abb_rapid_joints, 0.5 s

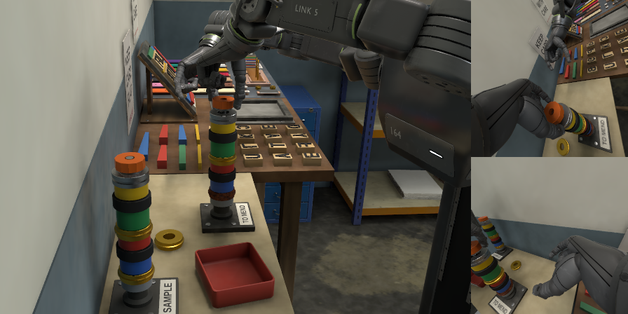R joints 59 86 -45 120 -81 47 -123, 480 -256 1051, 7 72 -69, 99 -12 -3, 39, tips 13 4 105, 13 74 105, 5 37 63, -9 34 56, -18 33 50. L joints 118 18 -96 90 111 -56 8, 485 -87 1090, 0 0 -100, -42 91 0, 32, tips 13 -9 104, 12 -70 106, 5 -36 62, -8 -34 55, -18 -33 50. Torso joints 643. Base. Camera 782 724 1346, -34 -86 -39, -93 36 3
T_ROB_R: MoveAbsJ [59.1,85.7,-45.2,120.5,-81.2,47.5,-122.6], vmax, fine, tool0;
T_ROB_R: g_MoveTo 38.8;
T_ROB_R: Set_thumb [12.8,4.1,104.6];
T_ROB_R: Set_index [13.2,74.2,105.2];
T_ROB_R: Set_middle [5.2,36.7,62.8];
T_ROB_R: Set_ring [-8.5,34.1,55.7];
T_ROB_R: Set_little [-17.6,32.8,50.2];
T_ROB_L: MoveAbsJ [117.7,17.8,-95.9,90.5,111.4,-55.8,8.3], vmax, fine, tool0;
T_ROB_L: g_MoveTo 31.6;
T_ROB_L: Set_thumb [12.9,-8.7,104.5];
T_ROB_L: Set_index [12.4,-69.7,105.7];
T_ROB_L: Set_middle [5.3,-36.3,62.2];
T_ROB_L: Set_ring [-8.5,-34.3,55.0];
T_ROB_L: Set_little [-18.1,-32.9,50.0];
Set_torso [643.4];
Set_base [0.0,0.0,0.0];

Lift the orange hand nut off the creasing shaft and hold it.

T_ROB_R: MoveAbsJ [90.8,79.6,-75.8,121.2,-83.6,49.2,-120.3], vmax, fine, tool0;
T_ROB_R: g_MoveTo 38.7;
T_ROB_R: Set_thumb [12.9,3.4,104.5];
T_ROB_R: Set_index [13.2,74.4,105.2];
T_ROB_R: Set_middle [5.2,36.7,62.9];
T_ROB_R: Set_ring [-8.6,34.4,55.6];
T_ROB_R: Set_little [-17.3,32.8,50.3];
T_ROB_L: MoveAbsJ [118.1,17.7,-96.5,90.6,111.9,-55.3,8.2], vmax, fine, tool0;
T_ROB_L: g_MoveTo 32.1;
T_ROB_L: Set_thumb [13.4,-8.8,104.5];
T_ROB_L: Set_index [12.5,-69.9,105.7];
T_ROB_L: Set_middle [5.3,-36.6,62.0];
T_ROB_L: Set_ring [-8.5,-34.2,55.1];
T_ROB_L: Set_little [-17.6,-32.9,49.2];
Set_torso [644.3];
Set_base [-0.2,0.0,0.0];
